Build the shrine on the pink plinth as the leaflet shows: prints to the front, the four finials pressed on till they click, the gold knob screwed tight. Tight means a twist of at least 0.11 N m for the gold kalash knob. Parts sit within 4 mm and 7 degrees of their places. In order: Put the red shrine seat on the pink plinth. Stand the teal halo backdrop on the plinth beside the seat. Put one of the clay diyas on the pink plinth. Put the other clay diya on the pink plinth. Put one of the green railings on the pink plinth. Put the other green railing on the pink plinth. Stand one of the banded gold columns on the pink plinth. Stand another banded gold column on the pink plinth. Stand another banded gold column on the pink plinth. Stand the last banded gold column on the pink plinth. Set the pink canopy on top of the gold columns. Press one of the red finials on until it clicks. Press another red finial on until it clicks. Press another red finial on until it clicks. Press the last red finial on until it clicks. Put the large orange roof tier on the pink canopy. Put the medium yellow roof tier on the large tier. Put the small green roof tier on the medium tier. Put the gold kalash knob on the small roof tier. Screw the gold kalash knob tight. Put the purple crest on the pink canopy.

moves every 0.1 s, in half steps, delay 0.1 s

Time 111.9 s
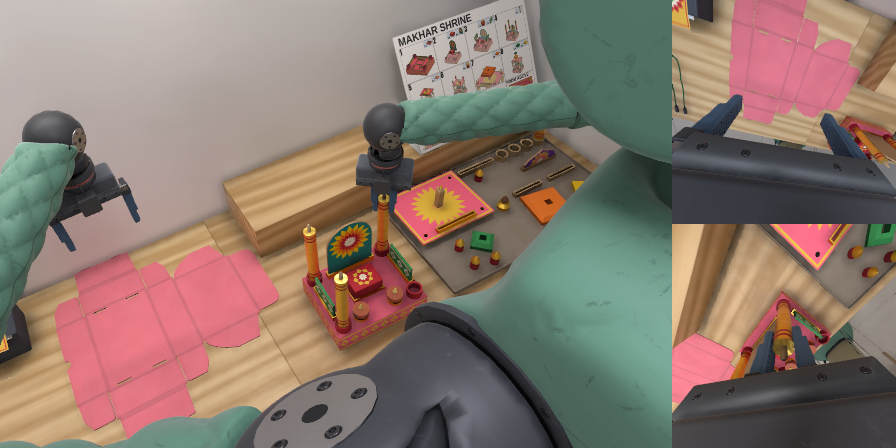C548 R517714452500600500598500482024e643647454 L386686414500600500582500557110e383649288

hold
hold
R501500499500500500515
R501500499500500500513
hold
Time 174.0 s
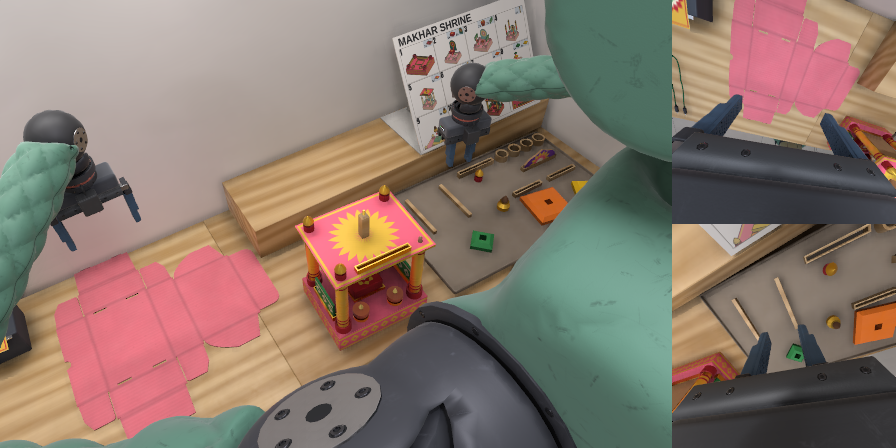C548 R569727505500600499595500530039e674628447 L387685414500600500582500557110e383649288

R565552565503514500500
R564554563501514499500
R556554554500514500500
R548554546500512500500
R528542528503506500500
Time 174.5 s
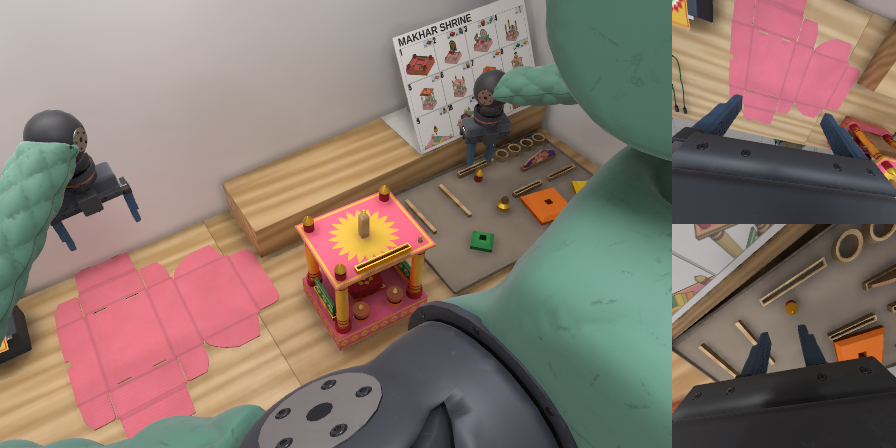C548 R585743522500600499598500518039e672633446 L387685414500600500582500557110e383649288

R513528512503502500500e474518508
R504510501
hold
hold
R500496497
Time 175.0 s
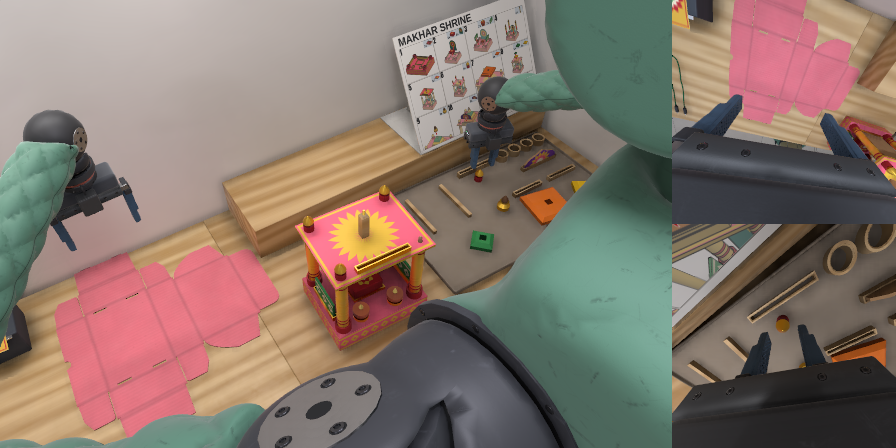C548 R587747523500600500599500517039e671634446 L387685414500600500582500557110e383649288

hold
hold
hold
R497498497
hold
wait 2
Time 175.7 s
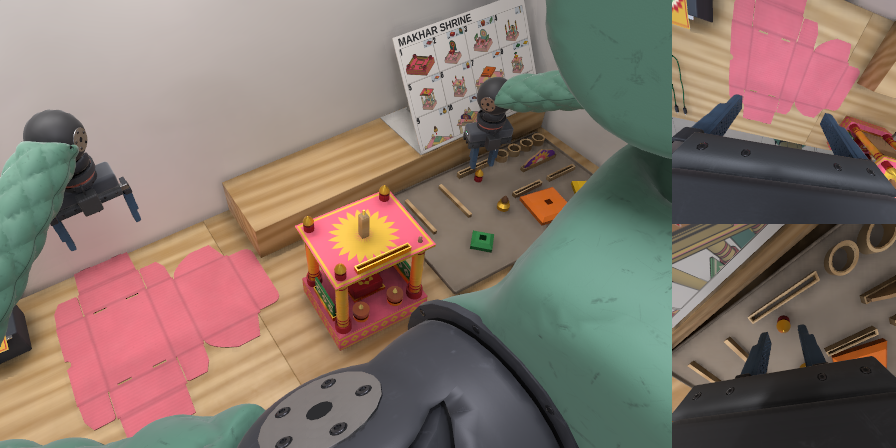C548 R586748524500600500599500517039e671635446 L387685414500600500582500557110e383649288

R498502496
R498512496500502500500
R498528496
R500536497
R500534497
R501528499
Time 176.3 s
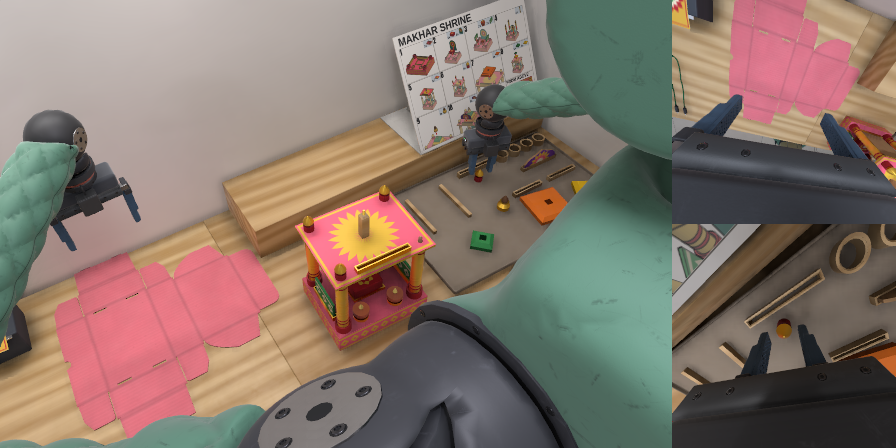C548 R586755523500600500599500516039e668639446 L387685414500600500582500557110e384649288

R500520497
R500510497
hold
hold
R500496497500500500461
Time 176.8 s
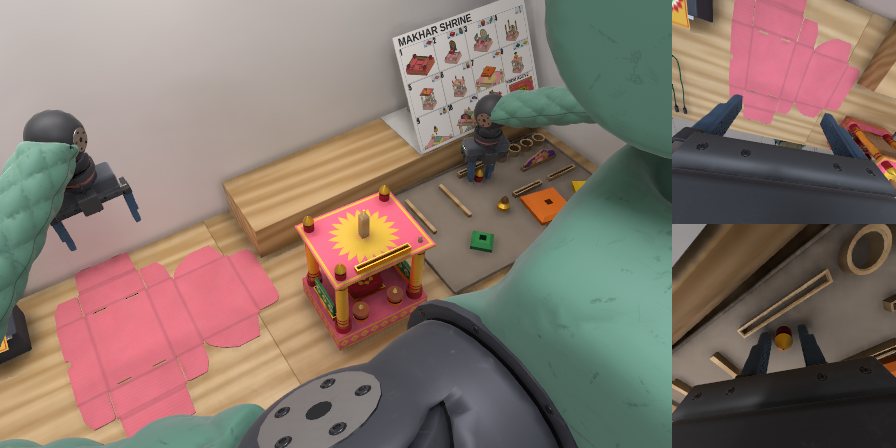C548 R586759523500600500599500516039e667641446 L387685414500600500582500557110e383649288

hold
hold
hold
R500494497
R500486497
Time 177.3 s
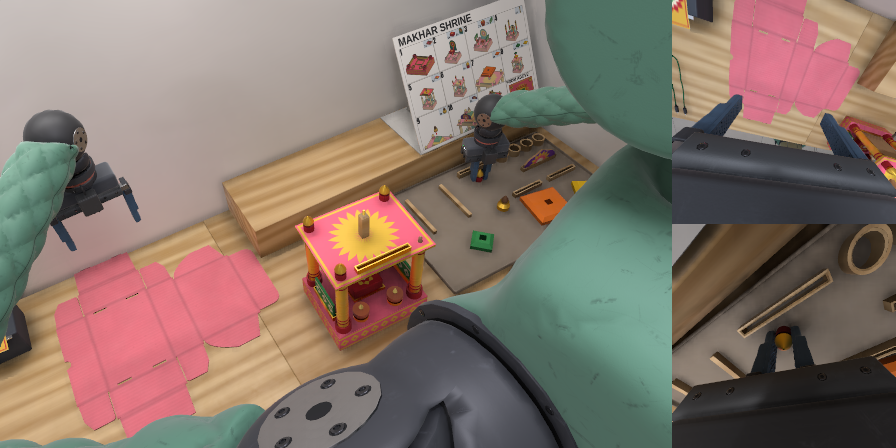C548 R586759523500600500599500516021e667641446 L387685414500600500582500557110e383649288

R498474496
R495454487
R487436472500502500500
R476428452500504500500
R466430434500506500500e513474504
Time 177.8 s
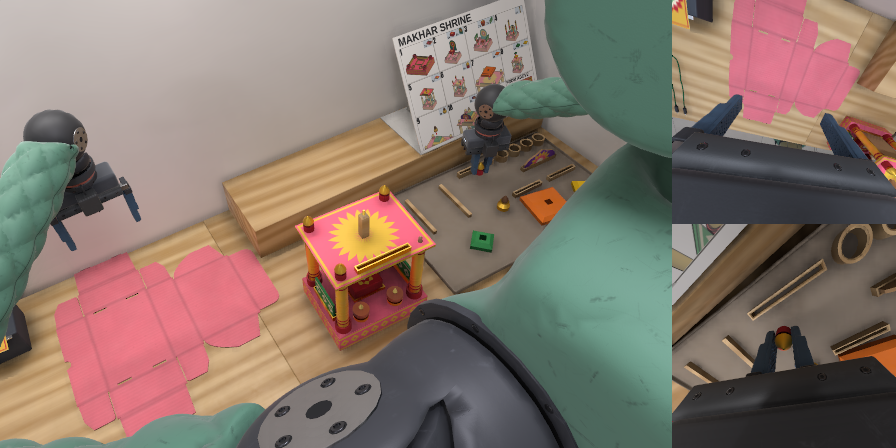C548 R584747518500600500599500515021e673635445 L387685414500600500582500557110e383649288

R459436423499508499500
R456444420499510499500
R458450416499508501500
R458450416499506501500
R458450416499508499500
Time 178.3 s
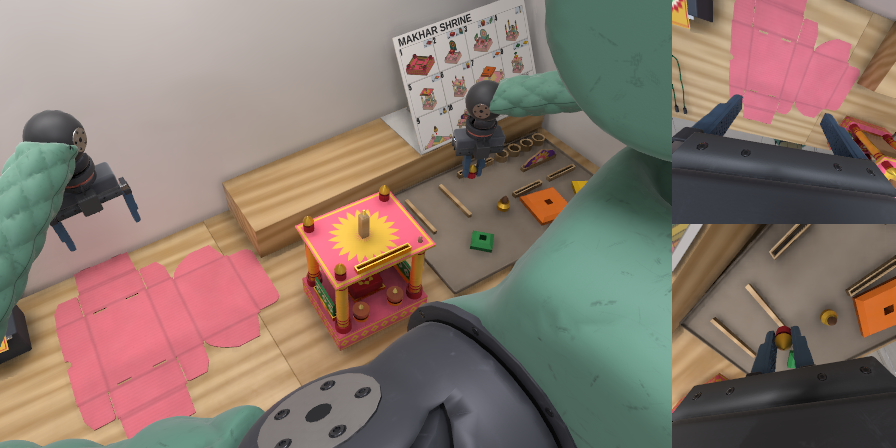C548 R572732496500600500600500508021e678629444 L387685414500600500582500557110e383649288

R458450416499508499500
R455448413500508500500
R456450414500508500500e486502509
R456450414500508500500e482504511
R455450416499508501500e479508511
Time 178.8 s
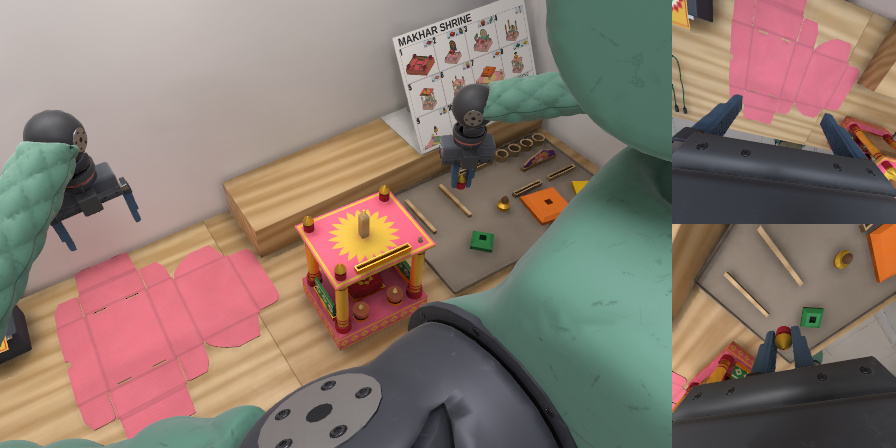C548 R560719474500600501600500500021e678627444 L387685414500600500582500557110e384649288

R456450414499508501500
R458450416500508500500
R456450414499508499500
R456450417499508499500
R455448416500508500500
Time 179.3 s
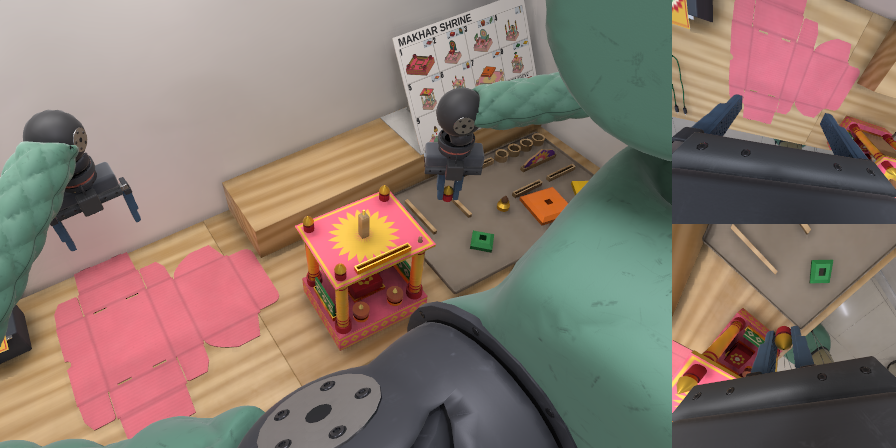C548 R548706452500600500600500492021e673631447 L387685414500600500582500557110e384649288

R456450414500508500500e451522521
R458452416500508500500e447522522
R456452414500508500500
R461460421499508499500
R465470428497508500500
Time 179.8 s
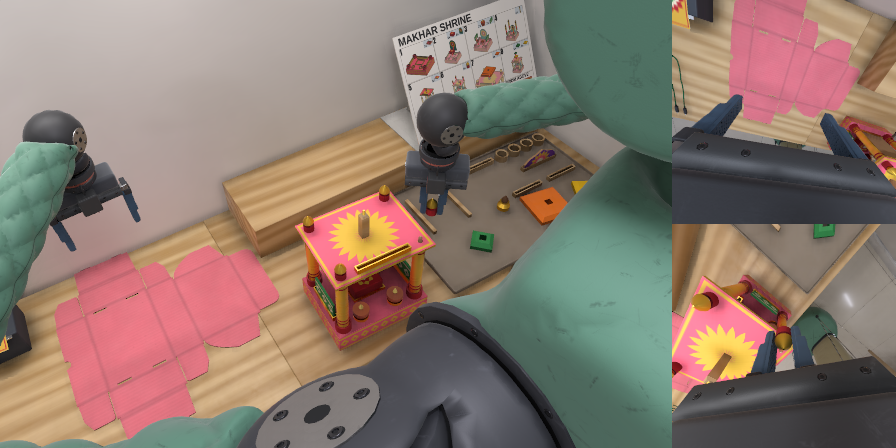C548 R537694430500600500599500484021e661637451 L386686414500600500582500557110e384649288

R476490452
R489506474500502500500
R498508487
hold
R501498499
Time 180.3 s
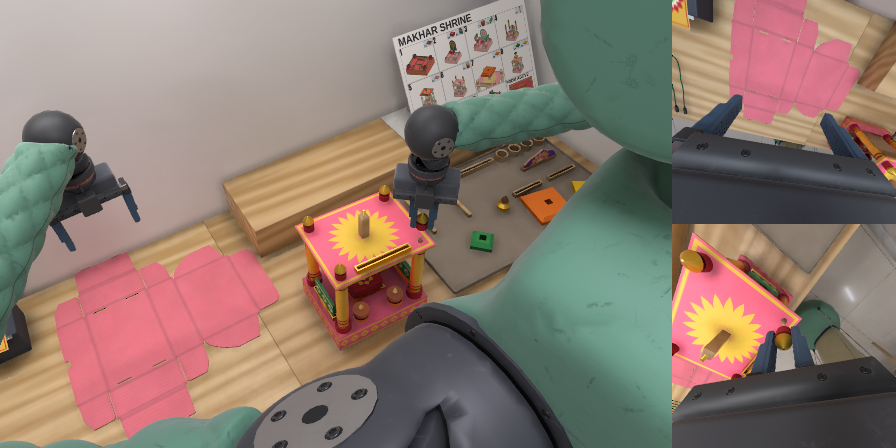C548 R533694423500600500598500482021e656641452 L386686414500600500582500557110e384649288

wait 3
R501498499
hold
hold
R503510497
R503522497
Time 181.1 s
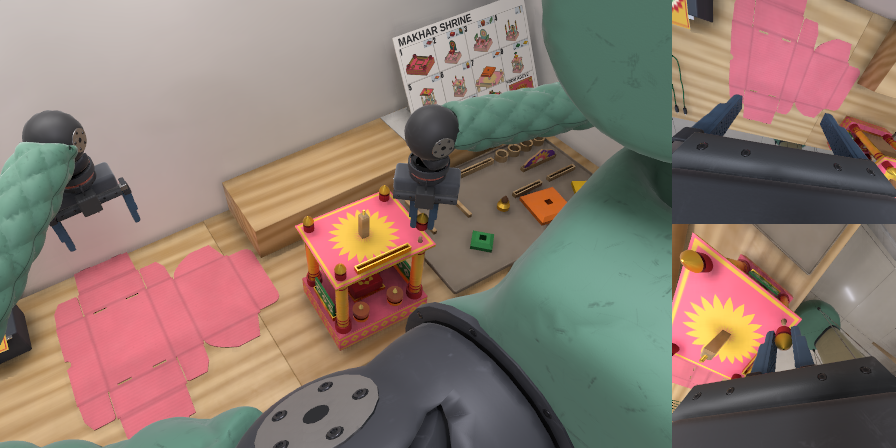C548 R533695423500600500598500482021e656641452 L386686414500600500582500557110e384649288

R501528499501500501500
R501532499
R501530499
R503524497e492506500
R501520499
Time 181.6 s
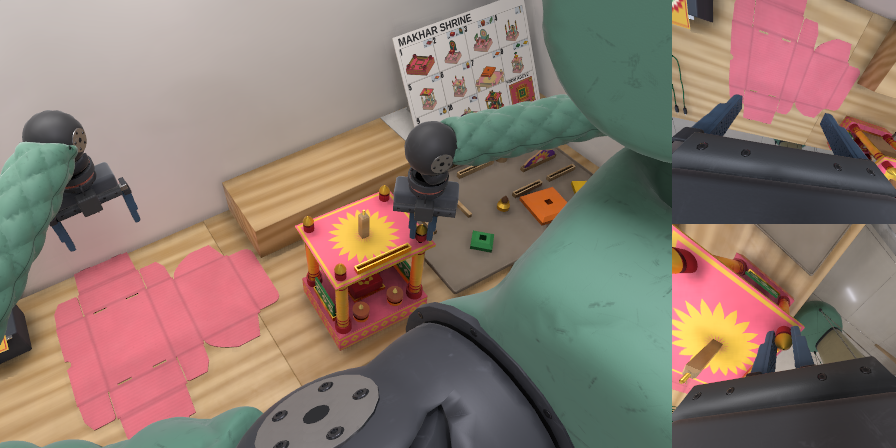C548 R533703423500600500598500482021e656644450 L386686414500600500582500557110e384649288

R501516499
R500510497
R503508497
R503500500
R503492500
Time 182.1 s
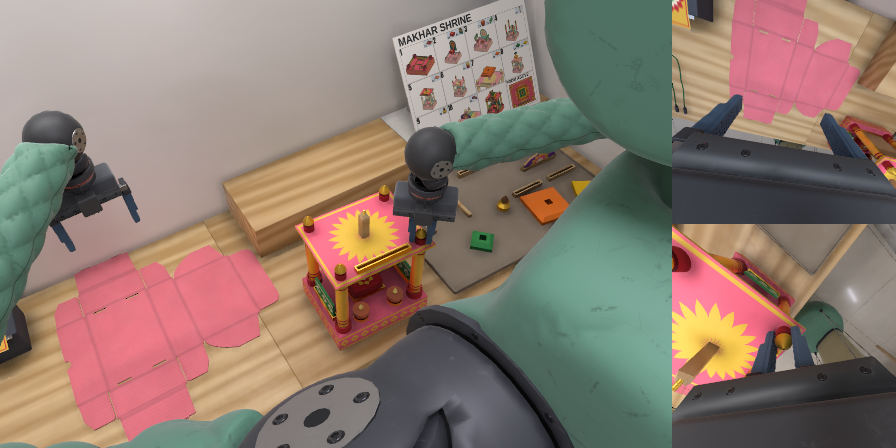C548 R533704423499600501598501482021e657644450 L386686414500600500582500557110e384649288

R501490499
hold
hold
hold
hold
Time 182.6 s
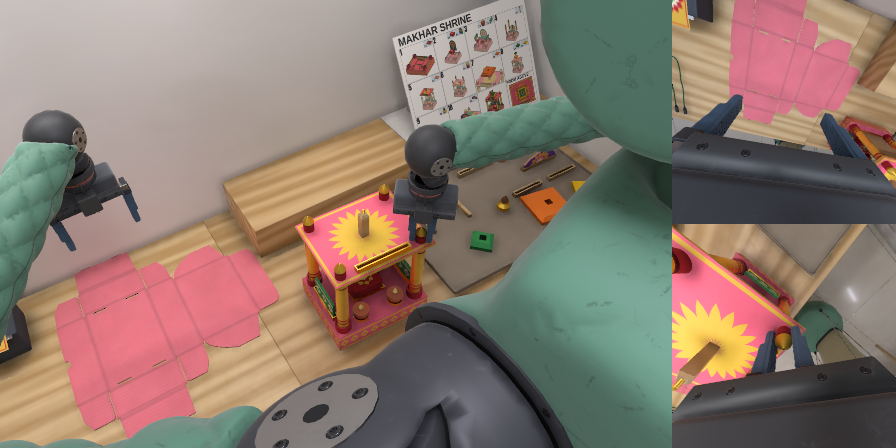C548 R533703423500600500598500482021e656644450 L386685414500600500582500557110e383649288

hold
hold
R501502499
R501506499
R501504499
R503500497500500500515
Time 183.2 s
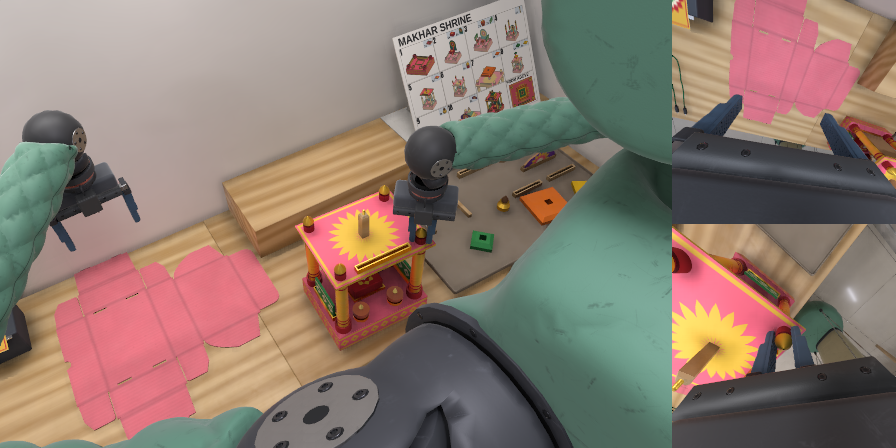C548 R533704423500600500598500482021e656644450 L386686414500600500582500557110e383649288

R503500497500500500514
R501500499
hold
R501496499
R501486499
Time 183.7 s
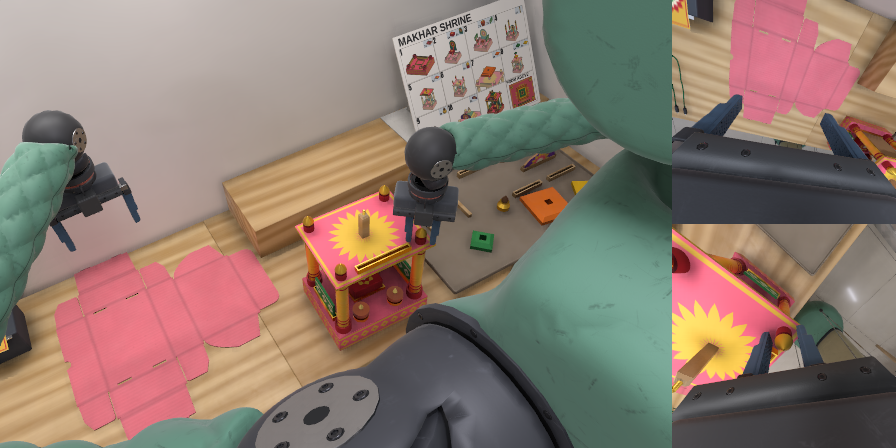C548 R533705423500600500598500482035e657644450 L386686414500600500582500557110e384649288

R501474499
R501456499
R506444500
R525446514500496500500
R547460535500492500540
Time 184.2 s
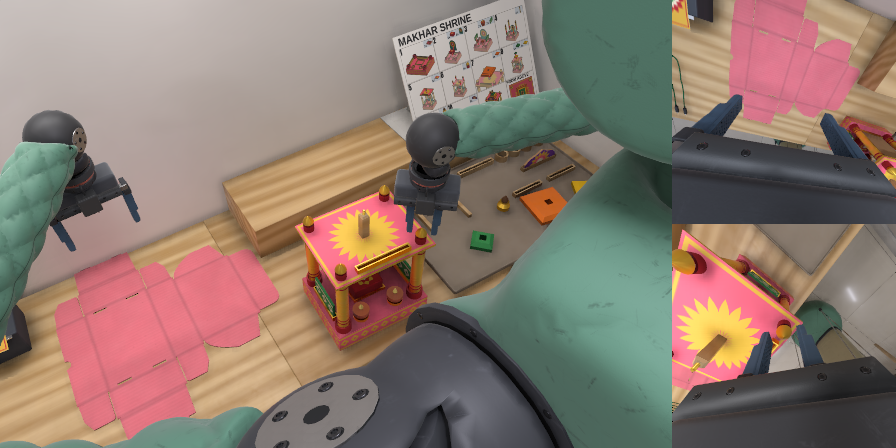C548 R534695423499600500598501482035e659639451 L386686414500600500582500557110e384649288

R565492548500488500540e566448487
R575524554500486500540e571450478
R577542559500486500540
R577548559500488500538
R575548557501490499500
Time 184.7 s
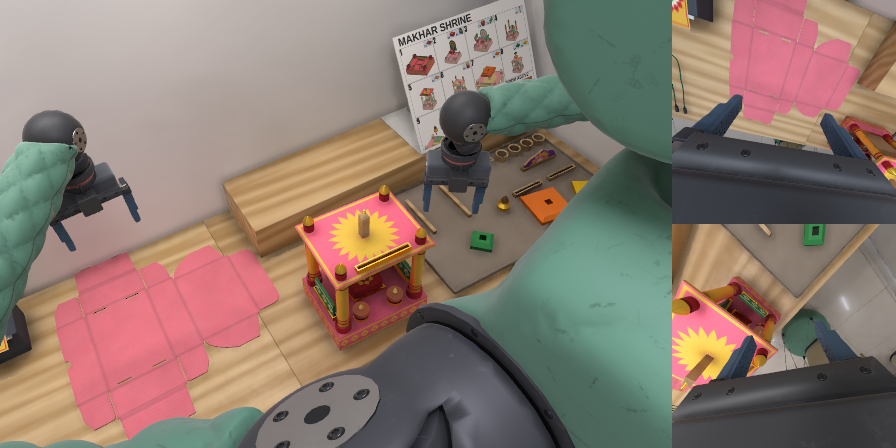C548 R552698438499600500600501494101e680626444 L387685414500600500582500557110e384649288

R572546555501488499500
R574546556500488500500
R574544556500488500500
R574544556500488500500
R572546555500488500500
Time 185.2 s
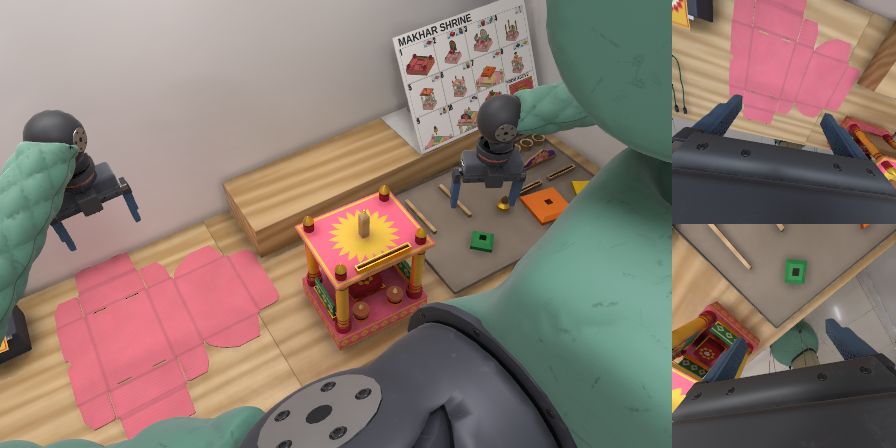C548 R572712454500600500600500505110e693617436 L387685414500600500582500557110e384649288

R572546555501488499500
R572544555501488499500
R574544556501488501500
R574546556501488501500
R572544554501488499500
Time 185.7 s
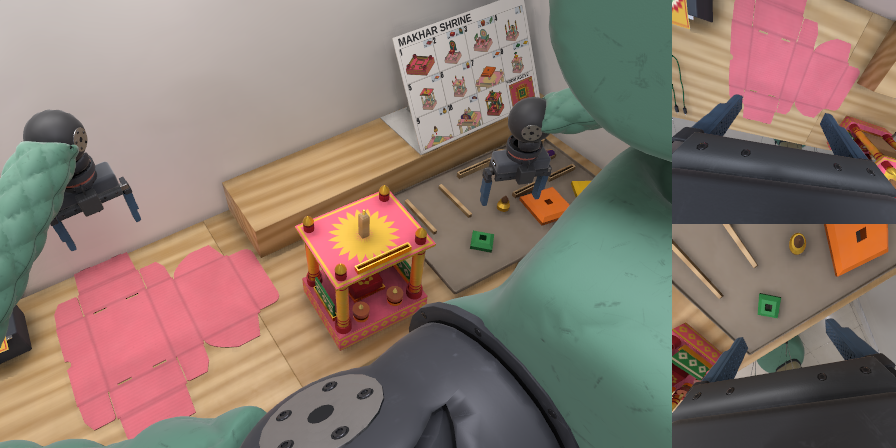C548 R593725469499600500599501516110e700611431 L387685414500600500582500557110e384649288

R574544556501488499500e500500500
R574544556500488500500e497500503
R572544555500490500500
R571544553501488499500
R569544552503488500500
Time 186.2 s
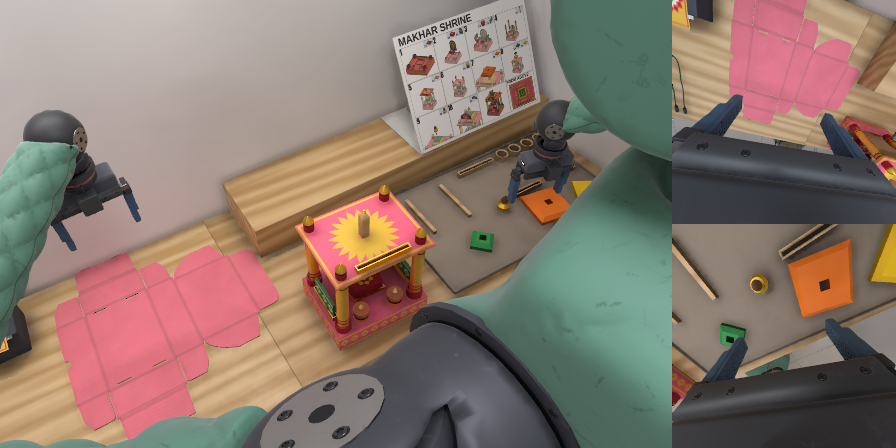C548 R613739485500600499596500527110e701610430 L387685414500600500582500557110e384649288

R563546546501488501500
R551546539500490500500
R531536523
R516526509
R504512501
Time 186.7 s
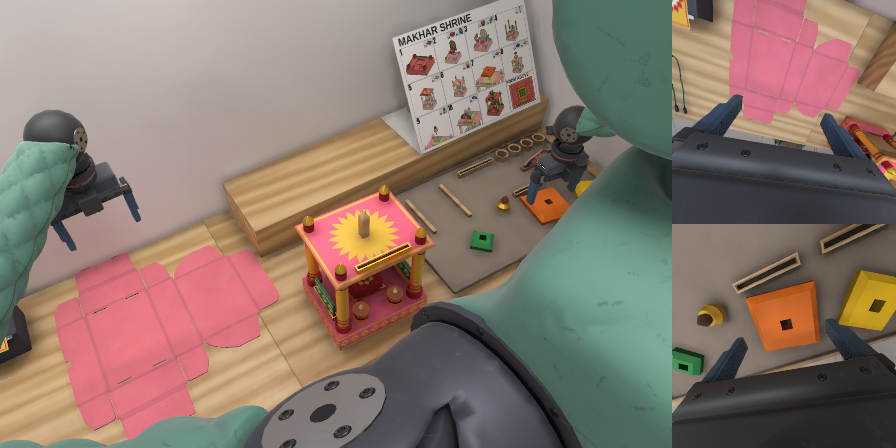C548 R626751496500600499594501535110e699615431 L387685414500600500582500557110e384649288

hold
hold
hold
hold
hold
R500494497
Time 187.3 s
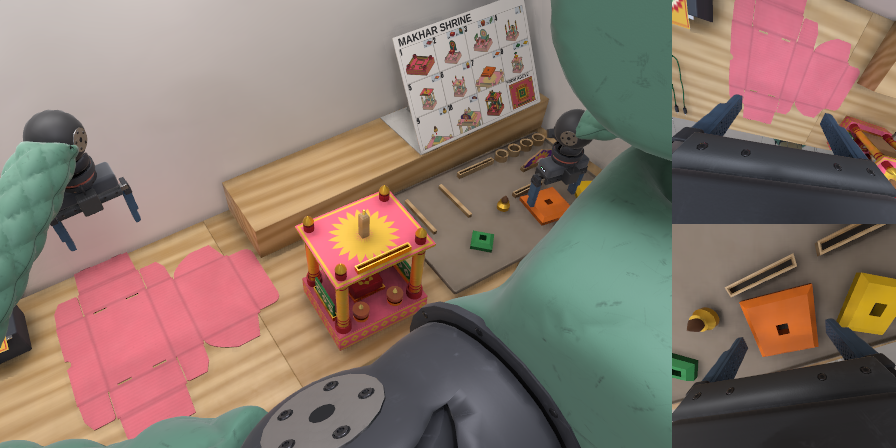C548 R626752496500600500594500535110e699615431 L387685414500600500582500557110e384649288

hold
hold
hold
R497504497501498499500
R496514499
R496526499
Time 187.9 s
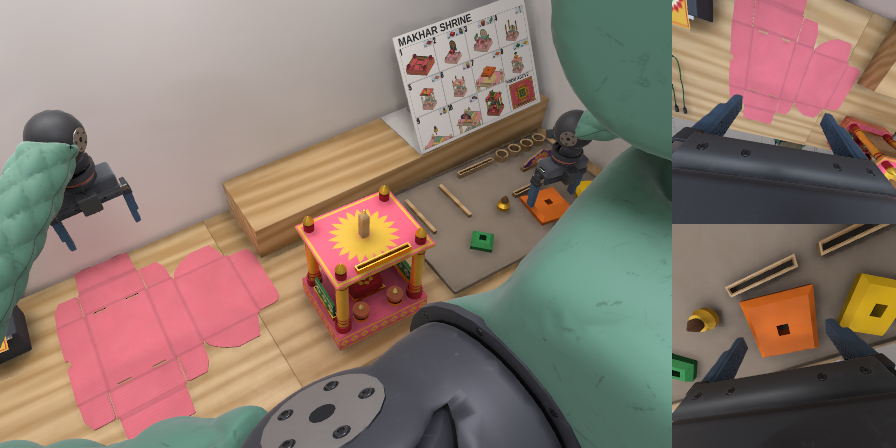C548 R626754496500600500593500536110e698616431 L387685414500600500582500557110e384649288

R499530499
R500524497
R501514496
R501504496501500501500
R500498497
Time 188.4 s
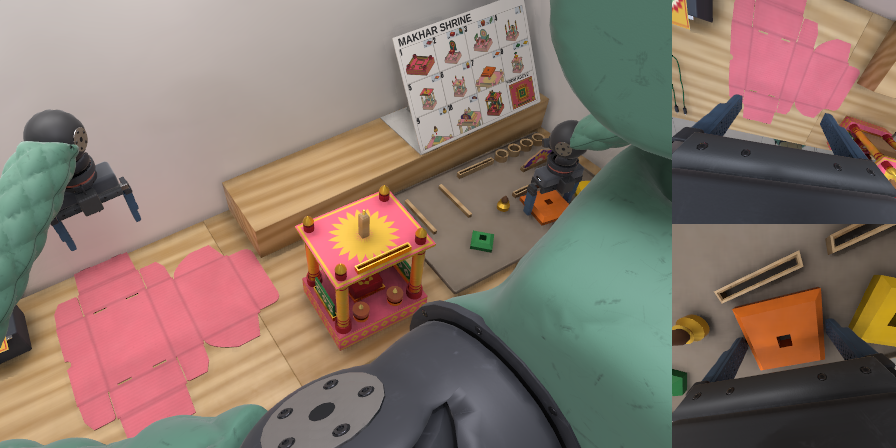C548 R626760496500600500593500536110e696620432 L387685414500600500582500557110e383649288

hold
R500496497500500500460
R501496499500500500460
R500496497500500500460
R500496497500500500490
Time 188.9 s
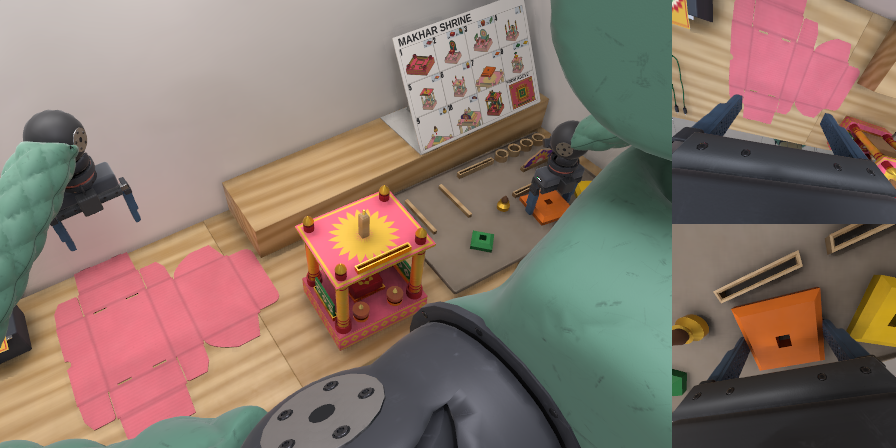C548 R626760496500600500593500536099e696620432 L387685414500600500582500557110e384649288

R500496497500500500490
R500492497500500500490
R500488497
R500478497
R496468496
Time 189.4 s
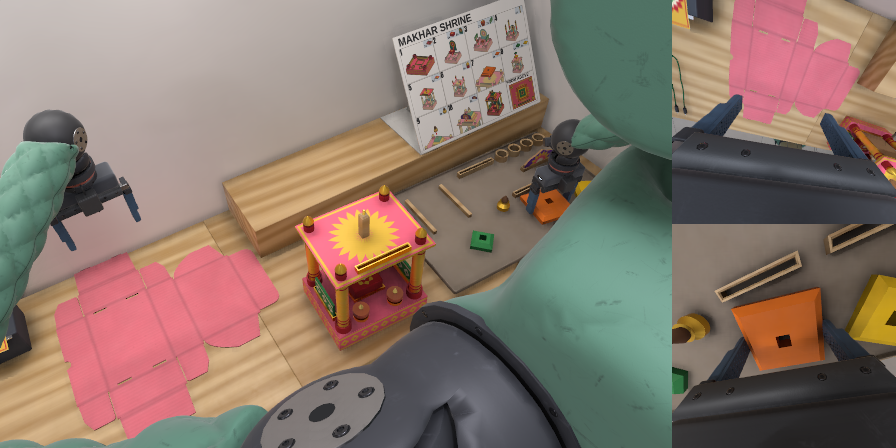C548 R626758496500600500593500536099e697619431 L387685414500600500582500557110e383649288

R484444491
R471424482
R450420468500498500500
R433428458
R423436454500498500500e488498513
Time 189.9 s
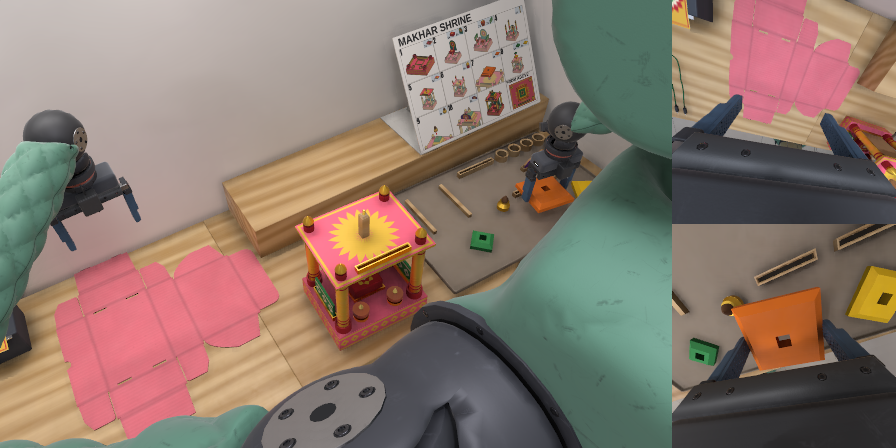C548 R616741490500600501593500537099e701612430 L387685414500600500582500557110e383649288

R418440453500496500500
R417444452
R417444449
R420444449500498500500
R418444450500496500500
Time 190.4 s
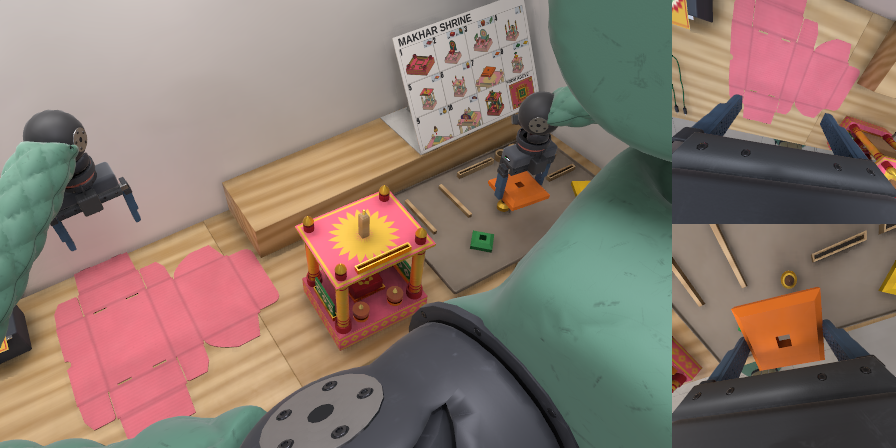C548 R593725477500600501592500539099e698612433 L387685414500600500582500557110e384649288

R418446450
R417444449
R418444450500498500500e455526532
R415444450500496500500
R415444450
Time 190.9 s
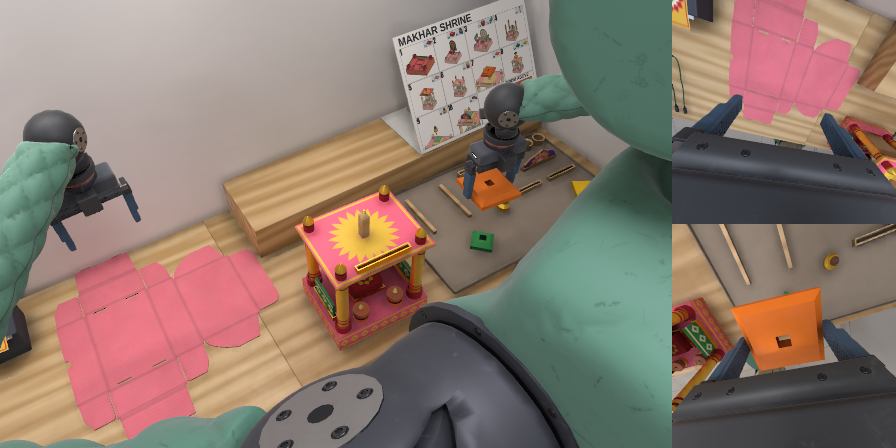C548 R571711465500600501591500541099e689617439 L387685414500600500582500557110e384649288

R417444449500498500500
R418444450500498500500
R418446450499498499500
R417444449500496500500e421532542
R420446452
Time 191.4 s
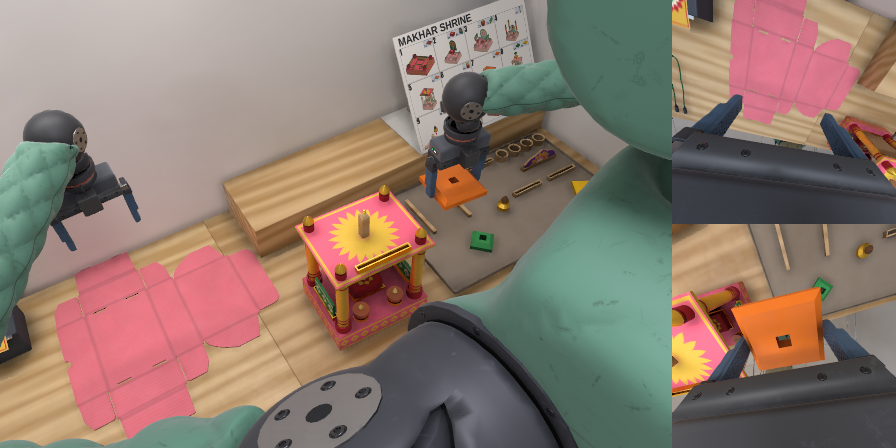C548 R548697452500600501590499543099e674626448 L387686414500600500582500557110e384649288

R418444450499498501500
R417446449
R414446446500496500500
R417452449e393522538
R415458448500498500500
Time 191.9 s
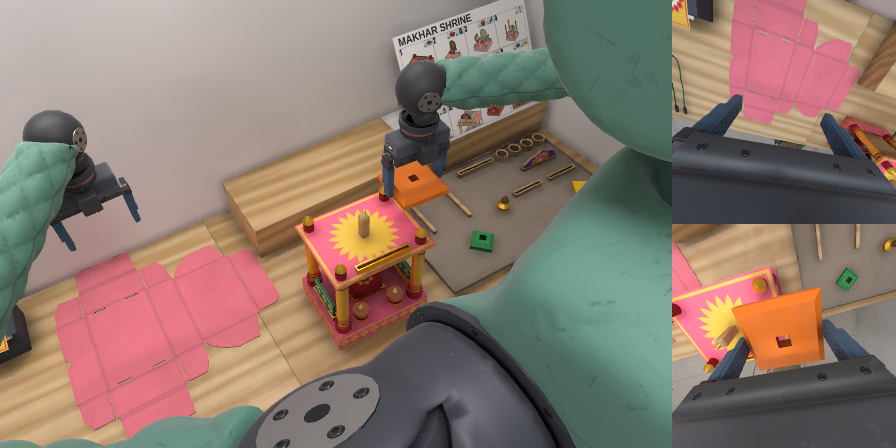C548 R525683439500600501589500546099e650633458 L386686414500600500582500557110e384649288

R412464448500498500500
R418486450500498500500
R431508457500498500500
R458522472
R484524488
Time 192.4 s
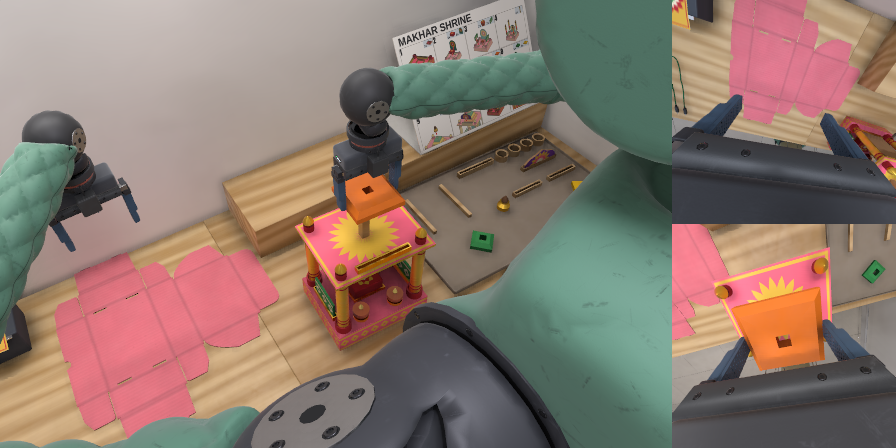C548 R506682428501600501588499547099e626640462 L386686414500600500582500557110e383649288

R501514496
hold
hold
hold
hold
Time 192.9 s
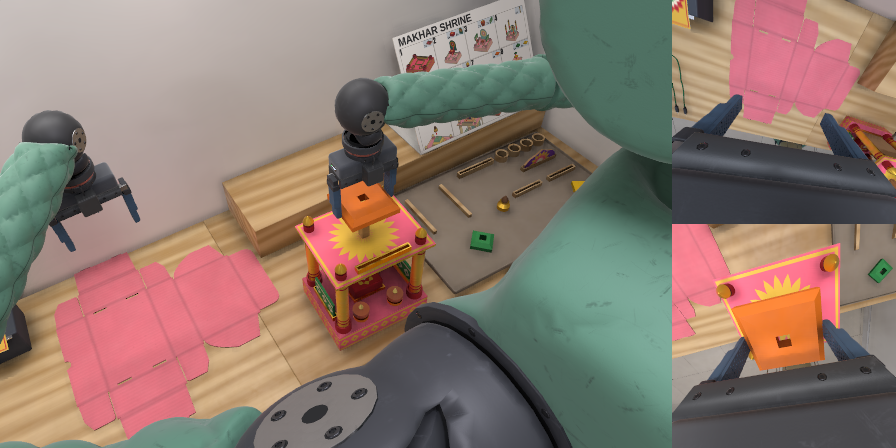C548 R505684427500600501588499547099e626641461 L386685414500600500582500557110e383649288

hold
R503498500
R506500500
hold
hold
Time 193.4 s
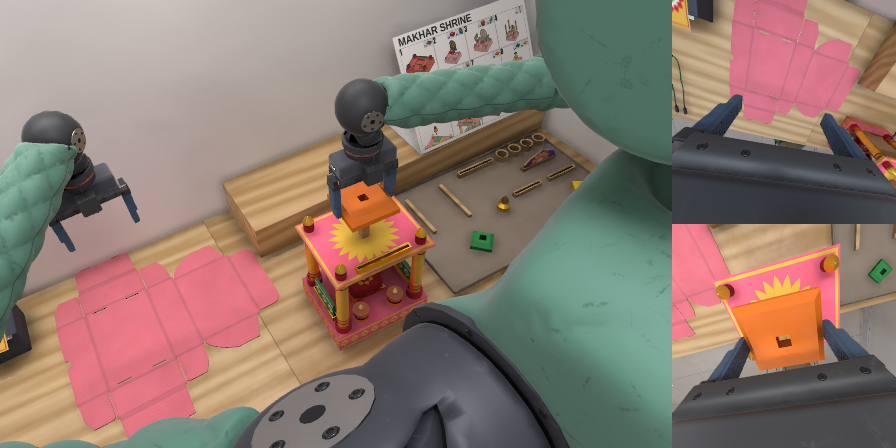C548 R506684427500600501588499547099e626641461 L386686414500600500582500557110e383649288

hold
R501506499499498501500
R503516497
R503524497
R501526499
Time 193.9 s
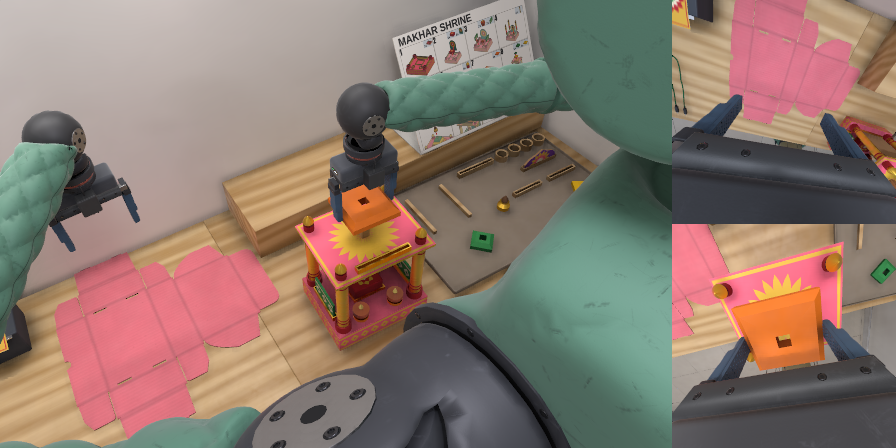C548 R506687427500600500588500548099e627643460 L386686414500600500582500557110e383649288

R503526500
R504526498501498501500
R504532498
R501540499e497512494
R501544499
